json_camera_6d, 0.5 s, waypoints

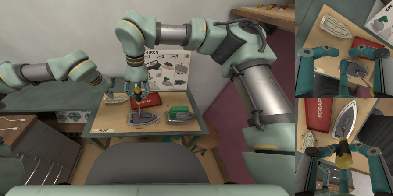R -40 -20 446, 0 67 74, -6 74 -67, 25, tips 0 -20 145, 17 10 145, -19 11 146. L -199 -41 525, 2 22 97, 47 -86 19, 23, tips 0 20 132, 17 -9 132, -17 -10 132. Base. Camera 560, 0 -67 -75
{"right": {"position": [-0.040, -0.020, 0.446], "rotation": [0.998, 0.045, -0.035, -0.057, 0.740, -0.670], "gripper": 0.025, "thumb": [0.000, -0.020, 0.145], "index": [0.017, 0.010, 0.145], "middle": [-0.019, 0.011, 0.146]}, "left": {"position": [-0.199, -0.041, 0.525], "rotation": [-0.881, -0.458, 0.121, 0.473, -0.861, 0.189], "gripper": 0.023, "thumb": [0.000, 0.020, 0.132], "index": [0.017, -0.009, 0.132], "middle": [-0.017, -0.010, 0.132]}, "base": [0.000, 0.000, 0.000]}

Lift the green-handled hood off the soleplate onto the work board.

{"right": {"position": [-0.032, -0.022, 0.448], "rotation": [0.998, 0.046, -0.033, -0.056, 0.731, -0.680], "gripper": 0.010, "thumb": [-0.002, 0.005, 0.131], "index": [-0.006, -0.001, 0.131], "middle": [0.010, -0.012, 0.122]}, "left": {"position": [-0.199, -0.041, 0.525], "rotation": [-0.881, -0.458, 0.121, 0.473, -0.861, 0.188], "gripper": 0.023, "thumb": [0.000, 0.020, 0.132], "index": [0.017, -0.010, 0.132], "middle": [-0.017, -0.010, 0.132]}, "base": [0.000, 0.000, 0.000]}
